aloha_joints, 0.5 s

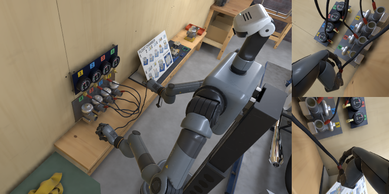R joints 4 34 -48 107 119 61 -120, 534 -161 94, 66 -46 -59, 74 31 59, 0, tips 15 36 107, 25 58 110, 6 45 63, -14 43 56. L joints -15 53 -33 110 105 45 -81, 492 338 82, 72 31 -62, -68 20 -70, 0, tips 14 -36 108, 25 -57 109, 6 -44 63, -14 -43 56. Torso joints 839. Base. Camera 10 736 1039, 35 -60 -72, -78 -61 14
[-0.255, 0.928, -0.582, 1.915, 1.838, 0.783, -1.416, 0.00, 0.014, -0.036, 0.108, 0.025, -0.057, 0.109, 0.006, -0.044, 0.063, -0.014, -0.043, 0.056, 0.069, 0.598, -0.839, 1.874, 2.079, 1.059, -2.087, 0.00, 0.015, 0.036, 0.107, 0.025, 0.058, 0.110, 0.006, 0.045, 0.063, -0.014, 0.043, 0.056, 0.839, 0.000, 0.000, 0.000]

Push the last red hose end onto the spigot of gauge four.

[-0.219, 0.981, -0.697, 1.809, 1.381, 0.850, -0.566, 0.00, 0.023, -0.059, 0.092, 0.023, -0.036, 0.093, 0.006, -0.045, 0.063, -0.013, -0.042, 0.056, 0.129, 0.757, -0.931, 1.911, 1.721, 0.762, -1.461, 0.00, 0.022, 0.060, 0.093, 0.023, 0.034, 0.091, 0.006, 0.045, 0.063, -0.013, 0.043, 0.056, 0.838, 0.000, 0.000, 0.000]
